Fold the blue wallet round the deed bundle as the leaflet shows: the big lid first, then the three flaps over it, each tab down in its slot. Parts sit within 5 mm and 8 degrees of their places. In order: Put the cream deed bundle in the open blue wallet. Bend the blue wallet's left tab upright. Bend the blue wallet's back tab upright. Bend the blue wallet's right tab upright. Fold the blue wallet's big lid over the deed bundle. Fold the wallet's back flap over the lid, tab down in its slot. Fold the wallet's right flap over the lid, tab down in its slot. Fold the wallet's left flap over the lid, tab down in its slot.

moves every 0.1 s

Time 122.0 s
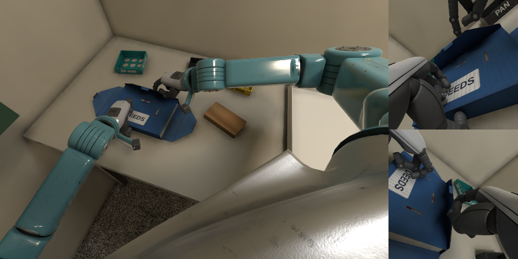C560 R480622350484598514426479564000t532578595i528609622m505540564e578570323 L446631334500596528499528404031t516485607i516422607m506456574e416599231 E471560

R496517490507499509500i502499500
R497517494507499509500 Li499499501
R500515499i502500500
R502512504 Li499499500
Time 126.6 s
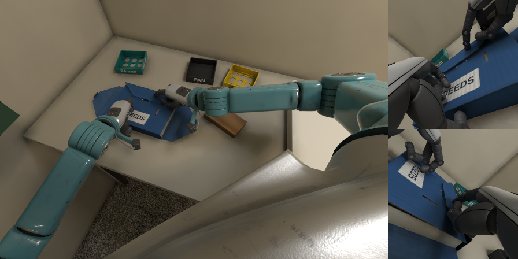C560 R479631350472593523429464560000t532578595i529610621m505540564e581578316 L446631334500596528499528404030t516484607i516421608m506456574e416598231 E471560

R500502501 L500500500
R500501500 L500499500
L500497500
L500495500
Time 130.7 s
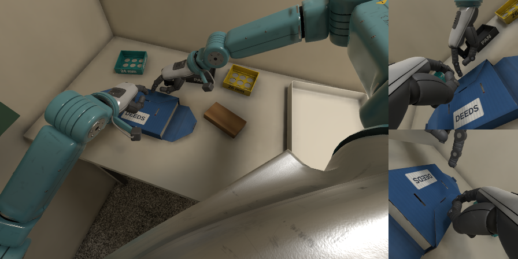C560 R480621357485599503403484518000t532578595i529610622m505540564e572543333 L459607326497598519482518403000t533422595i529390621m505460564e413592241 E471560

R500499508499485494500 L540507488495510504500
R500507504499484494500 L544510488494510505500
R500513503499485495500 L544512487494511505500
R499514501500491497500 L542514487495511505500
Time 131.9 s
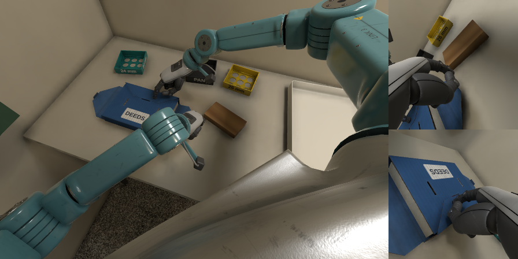C560 R480627359492600500400492496000t532578595i529611621m505540564e566551333 L493623315483598506450497414000t533422595i529390621m505460564e429589253 E471560

Ri500498500
hold
hold
Ri500498501 L497512500501500501500
Ri500497501 L495523501501500503500
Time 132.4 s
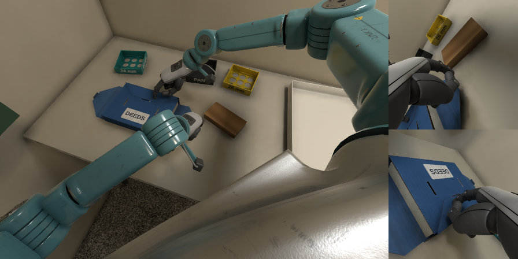C560 R480627359492600500400492496000t532578595i529611621m505540564e566551333 L493627315482598507450497414000t533422595i529390621m505460564e429589252 E471560

L494522502501500503500
L494515502
Ri499497502 L492508502
Ri499496502 L492501503
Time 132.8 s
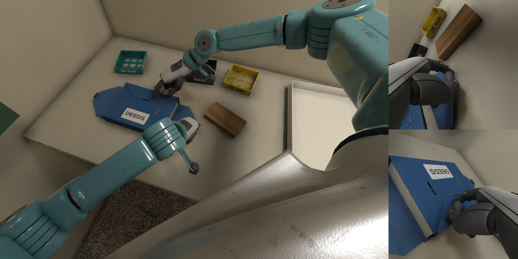C560 R480627359492600500400492496000t532578595i529610621m505540564e566551334 L489632316480598507450496414000t533422595i529390621m505460564e428591250 E471560

Ri499497502 L494495503
L496492502
Ri500497501 L497493502500500500500
Ri500498501 L497493502
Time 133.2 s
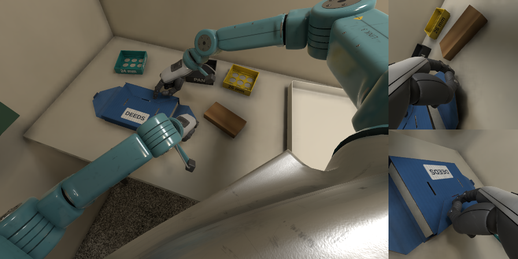C560 R480627359492600500400492496000t532578595i529610622m505540564e566551334 L488629317481598508449497414000t533422595i530390621m505460564e426590251 E471560

L495490502499500498500
L492487503498500496500i498500500
Ri500499500 L488485504498499495500
L485484506498499494500
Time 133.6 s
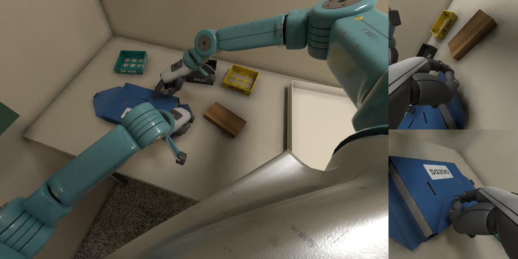C560 R480627359492600500400492496000t532578595i529610621m505540564e566551334 L485623318487599506449498414000t533422595i529390621m505460564e423588251 E471560

L481485507497500494500i498501501
Ri500497501 L478486509497500494500
L476490510497499493500
L475495509498499492500
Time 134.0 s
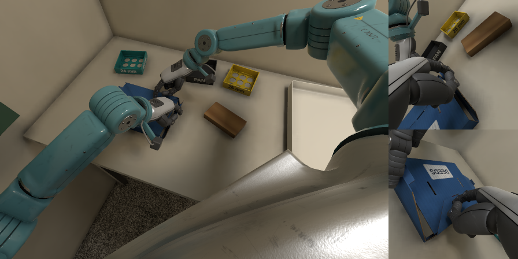C560 R480627359492600500400492496000t532578595i529610621m505540564e566551333 L476618322497600501449499414000t533422595i528390622m505460564e416586251 E471560

Ri500497501 L472499509502500492500
L472504509507500494500
Ri500496501 L477508507509500495500
L483510505509500495500
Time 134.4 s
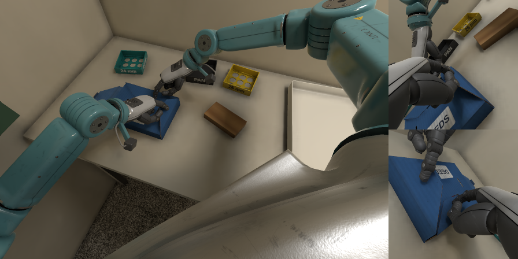C560 R480627359492600500400492496000t532578595i529610621m505540564e566551334 L465620326506599511449513415000t533422595i528390622m505460564e409587244 E471560

L486513504509500494500i500501500
L488515504510499494500
L491516503510499495500
L494515502509500495500
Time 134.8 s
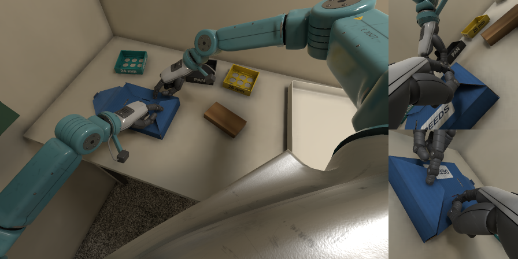C560 R480627359492600500400492496000t532578595i529610621m505540564e566551334 L461626328515596525451529418000t533422595i529390621m505460564e406591235 E471560

L498512501505500497500
Ri499497501 L503509499
L504505499
L502502500500500500500
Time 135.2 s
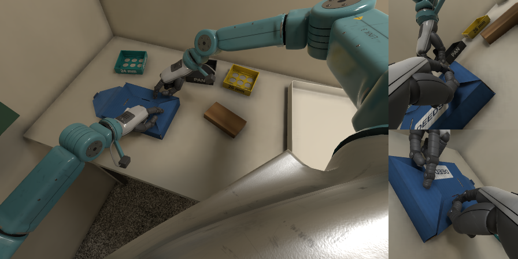C560 R480627359492600500400492496000t532578595i529610621m505540564e566551334 L462629328516595528452532419000t533422595i528390621m505460564e406593232 E471560

hold
hold
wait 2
L501501500i501501500
Ri500497501
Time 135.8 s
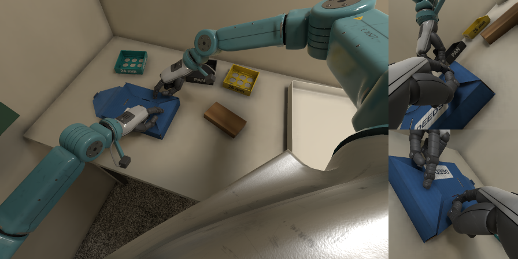C560 R480627359492600500400492496000t532578595i528610621m505540564e566551334 L462629328517595528452533419000t533422595i528390621m505460564e407593232 E471560

L502501500
hold
L501501500i500501501
hold
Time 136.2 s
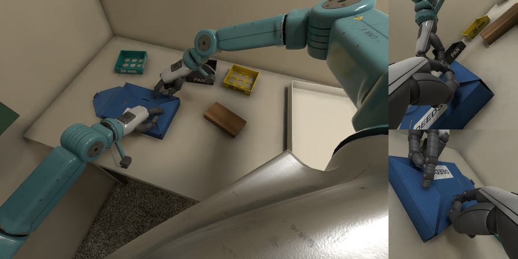C560 R480627359492600500400492496000t532578595i529610621m505540564e566551334 L462629328517595528452533419000t533422595i529390621m505460564e407593232 E471560

hold
hold
Ri500497502
hold
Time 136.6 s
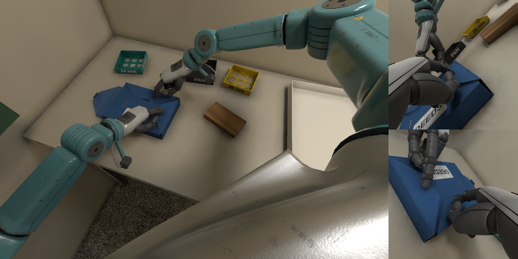C560 R480627359492600500400492496000t532578595i529610622m505540564e566551334 L462629327517595528452533419000t533422595i529391622m505460564e407593232 E471560

Ri500497502 L499501500
Ri500498501 L499502500i501500500
Ri500499500 L499503501i500500499
L499503501i500500499
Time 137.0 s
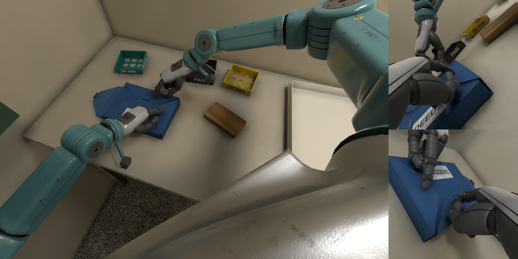C560 R480627359492600500400492496000t532578595i529610622m505540564e566551334 L462630328517595528452533419000t533422595i529390621m505460564e407593232 E471560

Li499500500
Ri500498501 L499502500i499501501
Ri500497501
Li500501501
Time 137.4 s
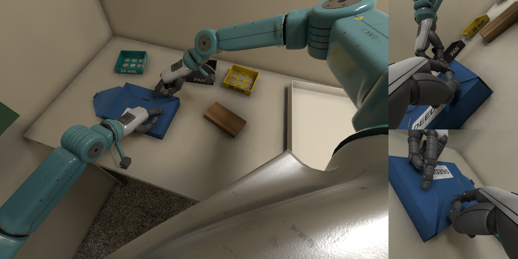C560 R480627359492600500400492496000t532578595i529610622m505540564e566551334 L462630328517595528452533419000t533422595i528390621m505460564e407593232 E471560

Ri500498501
Ri500497501
hold
Ri500498500 L499501501i501500500
Ri499498500 L499502501
L499502501
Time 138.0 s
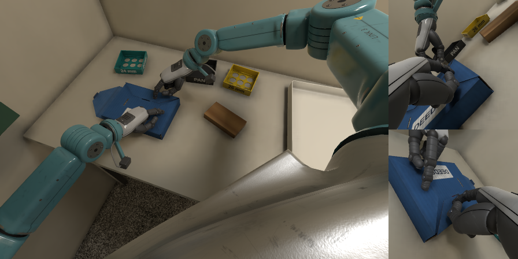C560 R480627359492600500400492496000t532578595i529610621m505540564e566551334 L462630328517594528452533419000t533422595i529390621m505460564e407593232 E471560

L499500501499499500500
Ri500497501 L498489502498495501500i499500500
Ri500496502 L496477504496489502500i499501500
L490474506495485502500
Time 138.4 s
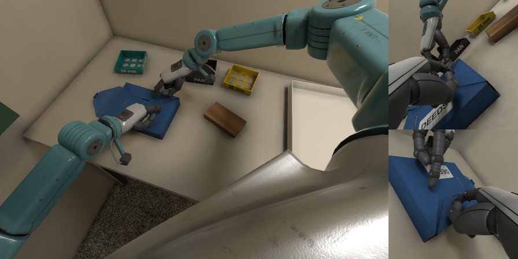C560 R480627359492600500400492496000t532578595i529610621m505540564e566551333 L460626328513595526458530414000t533422595i529390621m505460564e408593233 E471560

L484478509494484502500
Ri500497501 L480483511494483501500
L478487512494483501500
L478490512494483501500e503493514
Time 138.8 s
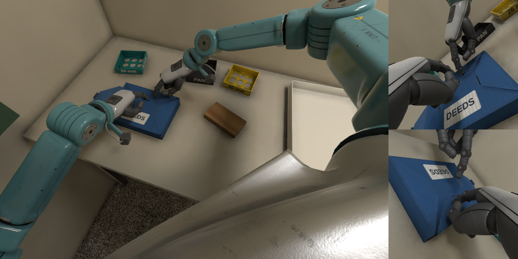C560 R480627359492600500400492496000t532578595i529610621m505540564e566551334 L452618332506598520480521404000t533422595i529390621m505460564e411593237 E471560

L477493513494483500500
L476495513494483500500
L475496513494483500500
L475497514494483499500
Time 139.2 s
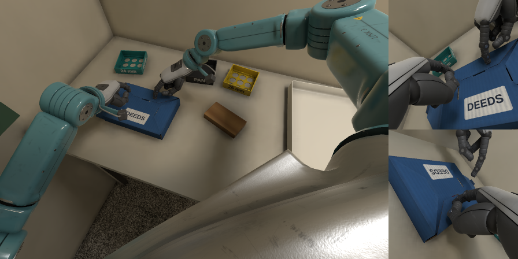C560 R480627359492600500400492496000t532578595i529610621m505540564e566551334 L441615338502599512506512401000t533422595i529390621m505460564e413589244 E471560

L474499514494483499500
L474500514494483499500
Ri499497501 L475501513495483498500
L475502513495483497500
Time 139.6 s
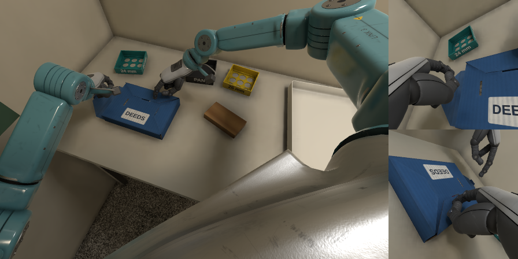C560 R480627359492600500400492496000t532578595i529610621m505540564e566551333 L430615344503600504532503405000t533422595i529390621m505460564e415585251 E471560

L475504513495483497500
L475505513495483497500
L476506512495483497500
L478508511496483497500
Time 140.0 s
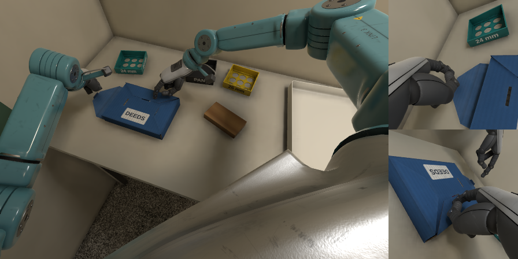C560 R480627359492600500400492496000t532578595i528610621m505540564e566551334 L420617349508600497555493417000t533422595i529390621m505460564e419579258 E471560

L480510510496483496500
L484513508496484496500e506480516
L488514506497485497500e505480515
Ri500498501 L492509503498490498500
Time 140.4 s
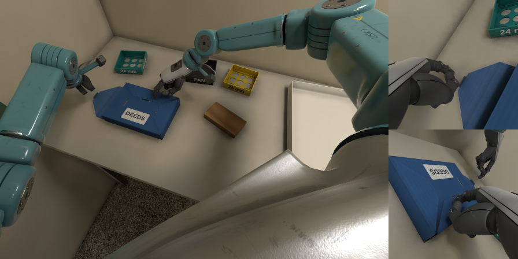C560 R480627359492600500400492496000t532578595i528610621m505540564e566551333 L413623352515599494573484433000t533422595i529390621m505460564e422571265 E471560

L497503501
hold
hold
L502513500500500498500e500500500
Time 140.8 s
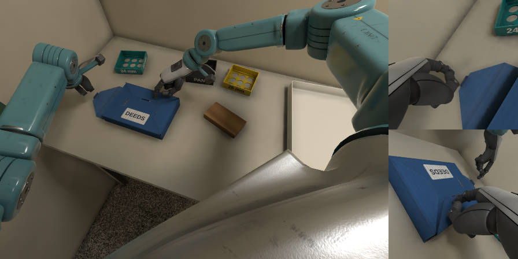C560 R480627359492600500400492496000t532578595i529610621m505540564e566551334 L412624353517598494574483435000t533422595i529390621m505460564e422570266 E471560

L505524499499500497500e501498502
Ri500497501 L505520498499500497500e501498502
L505509498499500497500e500499500
L506503498e499500499
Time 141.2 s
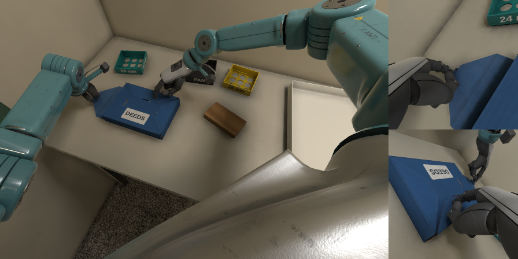C560 R480627359492600500400492496000t532578595i529610621m505540564e566551334 L415631351521597492574479436000t533422595i529390621m505460564e423569266 E471560

L506501498499500498500e497501498
L505498498500500499500e496501498
L505496498500500501500e495502497
L504492499501500502500i500503501e495501497
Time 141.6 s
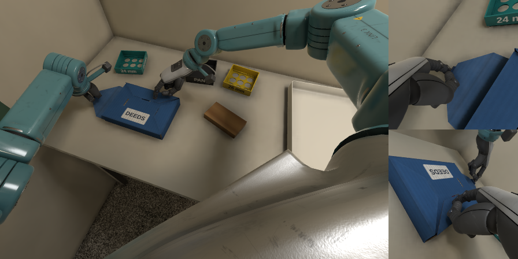C560 R480627359492600500400492496000t532578595i529610621m505540564e566551334 L417629351520598492574479436000t533422595i529387620m505460564e421569266 E471560

L504489499501501502500e494502497
L507487498501501503500i500505502
L509487497501500504500i501505502
L512486496501500505500i501506502
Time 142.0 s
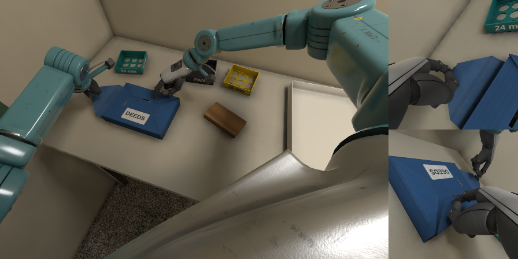C560 R480627359492600500400492496000t532578595i529610621m505540564e566551333 L419624350515599495575485436000t533422595i528387620m505460564e419571264 E471560

L516486494502501505500
L521487492502501506500i501507503
L523489491502500507500
L524491492502500507500
